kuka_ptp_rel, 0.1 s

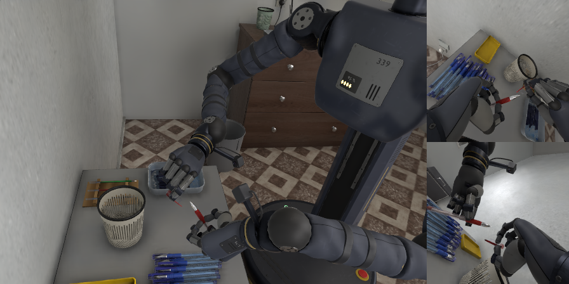R joints 29 41 -55 108 -23 -25 46, 591 -96 762, 75 11 -65, 45 63 63, 0, tips 18 35 105, 21 55 109, 7 45 63, -10 43 56, -22 41 51. L joints 30 19 -37 91 57 -61 71, 542 -27 728, -24 -87 -43, -85 -3 52, 0, tips 17 -36 106, 21 -55 108, 6 -45 63, -10 -43 55, -22 -42 51. Torso joints 563. Camera 827 316 1263, -52 -63 -58, -81 58 10

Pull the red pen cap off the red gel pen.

R: PTP_REL {A1 4.75, A2 1.97, A3 -5.52, A4 -0.55, A5 9.54, A6 -1.71, A7 -2.19}
R: SET_thumb({thumb_x 0.2, thumb_y -1.2, thumb_z 0.3})
R: SET_index({index_x -0.4, index_y 1.0, index_z 0.2})
L: PTP_REL {A1 -3.03, A2 -0.07, A3 1.56, A4 0.40, A5 3.71, A6 5.15, A7 -5.25}
L: GRIP(0.4)
L: SET_thumb({thumb_x -0.3, thumb_y 2.1, thumb_z 1.1})
L: SET_index({index_x -0.7, index_y -1.0, index_z 0.2})
